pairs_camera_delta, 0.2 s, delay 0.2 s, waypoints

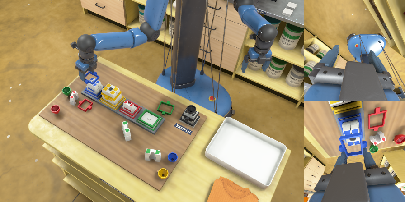R -311 -128 1429, -17 50 85, -55 67 -50, 50. L 502 -160 1472, 1 60 80, -100 7 -4, 94. Base. Camera 1188, 0 -60 -80

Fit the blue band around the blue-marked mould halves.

R: position x=+9 y=+10 z=-2 rotation rx=+0.0 ry=+0.2 rz=-0.3 grip=-5 | L: position x=+0 y=+0 z=-1 rotation rx=+0.1 ry=-0.4 rz=-0.2 | base forward=+0 left=+0 turn_left=+0.0
